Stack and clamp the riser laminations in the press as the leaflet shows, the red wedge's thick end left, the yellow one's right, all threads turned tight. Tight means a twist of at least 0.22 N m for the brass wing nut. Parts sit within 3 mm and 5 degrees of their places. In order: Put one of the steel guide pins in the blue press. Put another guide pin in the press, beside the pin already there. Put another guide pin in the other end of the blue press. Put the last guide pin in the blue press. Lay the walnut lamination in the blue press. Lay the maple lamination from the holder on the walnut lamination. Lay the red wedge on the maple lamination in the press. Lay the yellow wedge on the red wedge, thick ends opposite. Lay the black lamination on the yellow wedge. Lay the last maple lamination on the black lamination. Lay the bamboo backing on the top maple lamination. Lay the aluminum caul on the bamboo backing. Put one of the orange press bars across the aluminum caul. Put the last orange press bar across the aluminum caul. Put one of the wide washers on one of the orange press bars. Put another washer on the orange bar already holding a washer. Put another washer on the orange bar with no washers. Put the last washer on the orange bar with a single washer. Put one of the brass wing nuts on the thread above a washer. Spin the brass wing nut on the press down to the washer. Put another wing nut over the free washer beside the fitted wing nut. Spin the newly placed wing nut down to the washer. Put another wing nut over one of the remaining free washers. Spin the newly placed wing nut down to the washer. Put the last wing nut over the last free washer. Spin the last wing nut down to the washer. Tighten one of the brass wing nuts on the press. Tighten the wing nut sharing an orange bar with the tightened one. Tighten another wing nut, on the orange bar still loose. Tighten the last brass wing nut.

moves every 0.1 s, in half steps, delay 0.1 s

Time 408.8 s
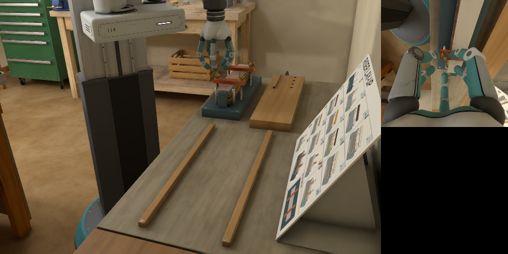C526 R518593558501600500554499416045t500469647i529491647m518525646r482525647l471491647e468442572

R496498500500400500500
R494500500498402500500
R494500500498412500500
R496502500500426500500
R498504500500450500500
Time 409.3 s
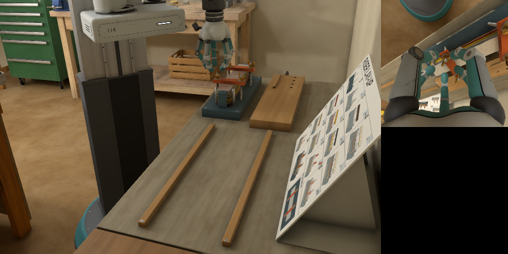C526 R517593558501600500598499482045t500469647i529491647m518525646r482525647l471491647e468442572

R498508500500474500500
R498504500500490500500
R498500500
hold
hold
